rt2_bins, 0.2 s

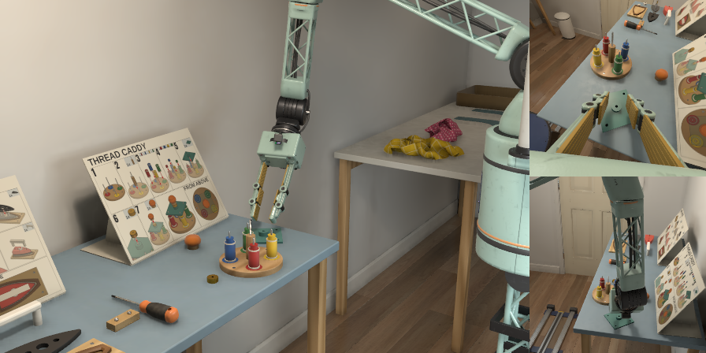R 638 354 72, -18 65 -74, 97 26 0, 45. Base. Camera -423 1753 713, 58 -76 -29, -80 -60 -1

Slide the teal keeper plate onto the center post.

0 127 131 115 128 128 128 190 128 128 128
